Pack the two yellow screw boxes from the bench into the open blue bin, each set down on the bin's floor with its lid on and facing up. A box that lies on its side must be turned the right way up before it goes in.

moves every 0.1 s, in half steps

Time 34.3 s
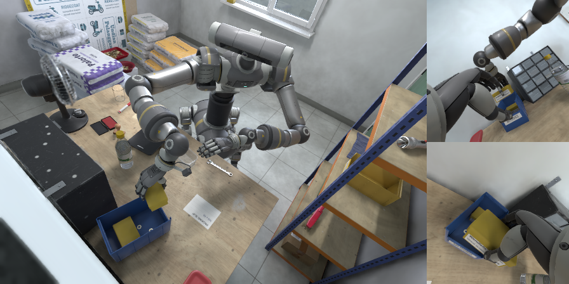C547 R475671339503600496417500445056t513507605i517578606m503573605r489573602l477579590e448626422 L517665385430562465548578541058t513496604i518426605m503425605r490425602l477424591e632670433

R484518444483510524500e537506466
R490532457488508517500e530514474
R493536472493504508500e519514482
R496528488r501498500l500501500
R498510497498500501500
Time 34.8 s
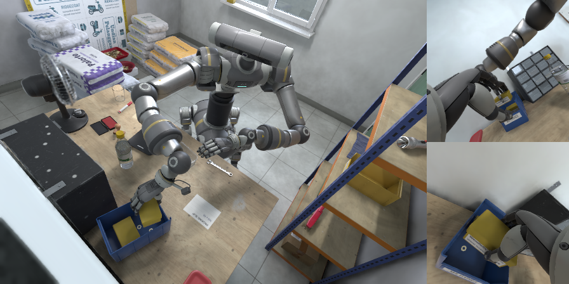C547 R472679331492599489415488449056t512507605i517578606m503573605r490573602l477580590e455628416 L516666384430562465548578541058t513496604i518426605m503425605r490425602l477424591e632670433

Ri501495501l499502499
hold
Rt501518498m500495500l499503498
Rl500492503
hold
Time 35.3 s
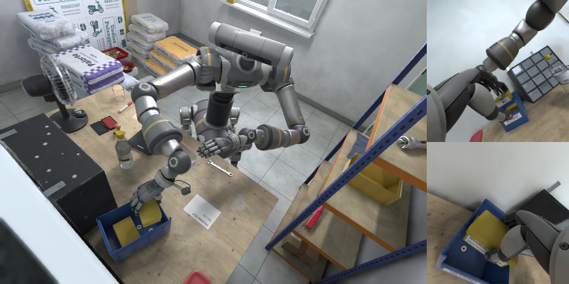C547 R472679331492599489415487449056t511507605i519579606m503573605r490574602l476581589e455629416 L516665385430562465548578541058t513496604i518426605m503425605r490425602l477424591e632670433

hold
Ri499495500l501497501
R500500500
R500516500
R500536500
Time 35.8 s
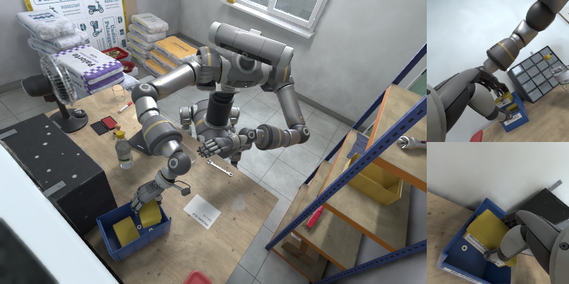C547 R472680331492599489415487449056t513507605i518578606m503573605r490573602l476577591e455629416 L516665385430562465548578541058t513496604i518426605m503425605r490425602l477424591e632670433

R499560498
R499576498
R500578500e512528493
R501568502e514522492
R501548502
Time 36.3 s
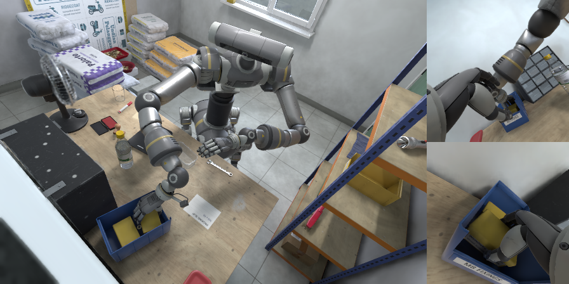C547 R472701330492599489415487449056t513507605i518578605m503573605r490573602l476577591e458637414 L516665385430562465548578541058t513496604i518426605m503425605r490425602l477424591e632669433

R501532502t498519498r500498500l501499500
R500522500500498500500
R500518500
R498512501
hold
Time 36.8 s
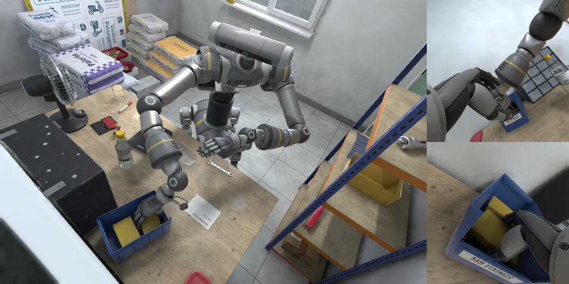C547 R472706330492599488415487449056t513507605i518578605m503573605r490573602l476578590e459640414 L516665385430562465548578541058t513496604i518426605m503425605r490425602l477424591e632669433

hold
hold
R500500500500500500500
hold
hold
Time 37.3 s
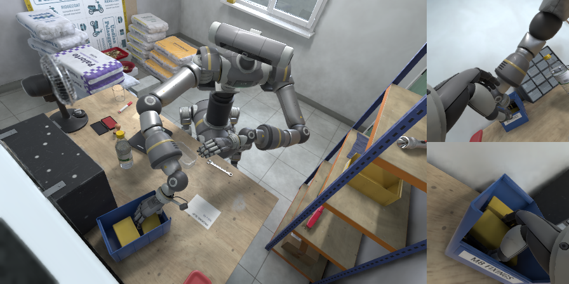C547 R472706330492599489415488449056t513507605i517578605m503573605r490573602l476578590e459640414 L516665385430562465548578541058t513496604i518426605m503425605r490425602l477424591e632670433

R500500500
hold
R500498500
hold
hold
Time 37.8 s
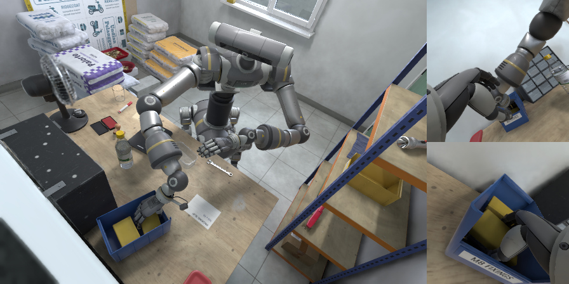C547 R472706330492599489415488449056t513507605i517578605m503573605r490573602l476578590e459640414 L516665385430562465548578541058t513496604i518426605m503425605r490425602l477424591e632670433

hold
R500498500
hold
hold
hold
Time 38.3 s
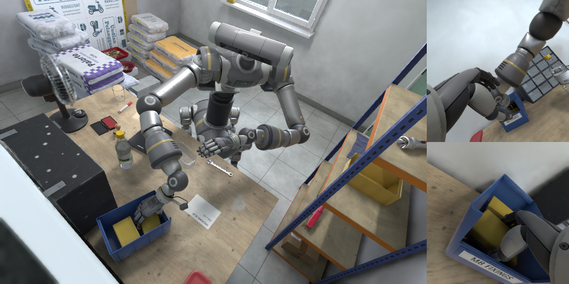C547 R472706330492599489415488449056t513507605i518578605m503573605r490573602l477578590e459640414 L516665385430562465548578541058t513496604i518426605m503425605r490425602l477424591e632669433

R500500500t500513499i500497501m500496500r500498500
Rt500504500i500499500m500499500r500499500l500499500
Rt500499500i500501500m500501500r500501500l500501500
hold
Ri500501500m500501500r500502500l500501500
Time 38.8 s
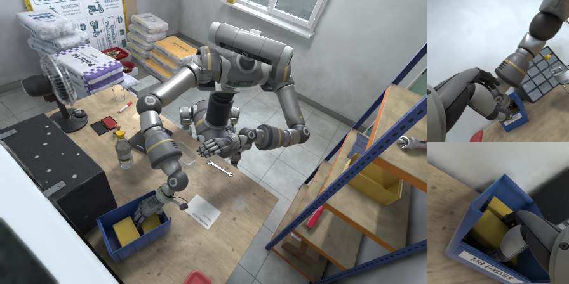C547 R472706330492599489415487449059t513505605i518580605m503574605r490574602l476579590e459640414 L516665385430562465548578541058t513496604i518426605m503425605r490425602l477424591e632669433

Rt499500500i500501500m500502500l501501500
Rt500497500i500503500m500504500r500504500l501503499
Rt500491500i500505500m500507500r500507500l501506497
Rt500490500i500506499m500507500r500507500
Rt500494500m500504500l500502499
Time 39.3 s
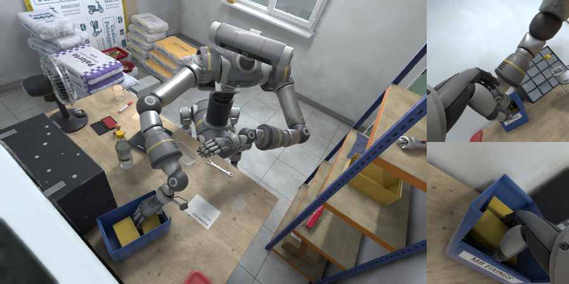C547 R472706330492599489415487449075t513496605i518586605m503582606r490582603l477585587e459640414 L516665385430562465548578541058t513496604i518426605m503425605r490425602l477424591e632669433

Ri500502500l500499501
Ri500500501
Ri500498501
hold
hold
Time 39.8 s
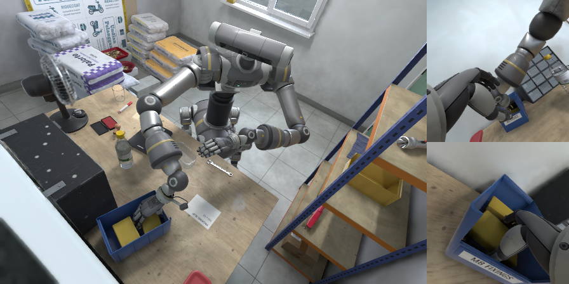C547 R472706330492599489415487449076t513496605i518586605m503582606r490583603l477582589e459640414 L516665385430562465548578541058t513496604i518426605m503425605r490425602l477424591e632669433

R500484500t500500499i500499500
R498464501501500502500
R498444501
R501432502i500499500
R502418499
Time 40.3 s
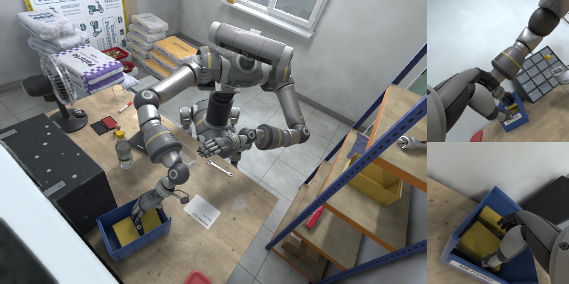C547 R472692331491599489415487449075t513496604i518584605m503582606r490583603l477582589e457635415 L516665385430562465548578541058t513496604i518426605m503425605r490425602l477424591e632669433

R500412503i500498500e488462507
R502422522t500500501e479462516
R504438540
R502462544
R502482539
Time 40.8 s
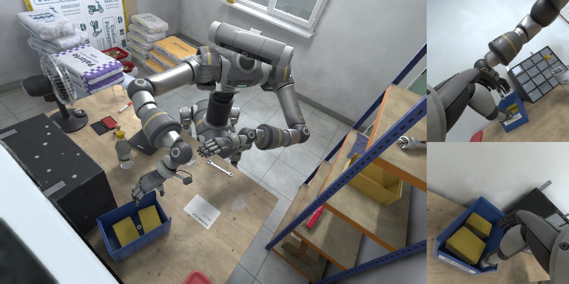C547 R473676338492599489415487449074t513496605i518583605m503582606r490583603l477582589e451628420 L516665385430562465548578541058t513496604i518426605m503425605r490425602l477424591e632669433

R502496522
hold
R500500500
hold
hold
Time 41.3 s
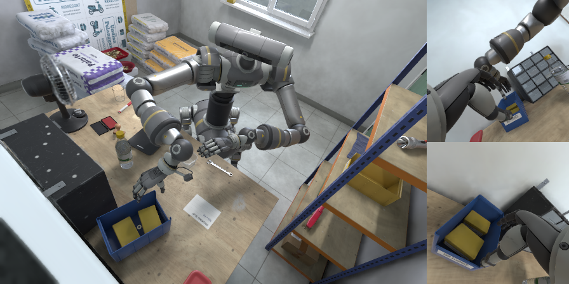C547 R473675340491599489415487449074t513496605i518583605m503582606r490583603l477582589e449628421 L516665385430562465548578541058t513496604i518426605m503425605r490425602l477424591e632669433

hold
hold
hold
hold
hold
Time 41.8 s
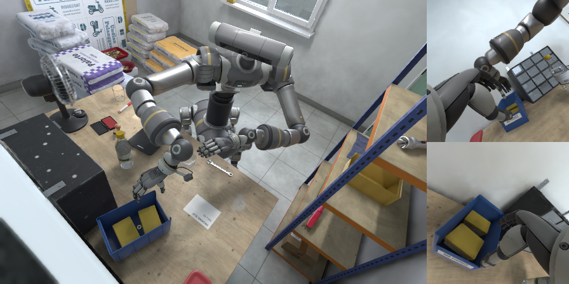C547 R473675340491599489415487449074t513496605i518583605m503582606r490583603l477582589e449628421 L516665385430562465548578541058t513496604i518426605m503425605r490425602l477424591e632669433

done
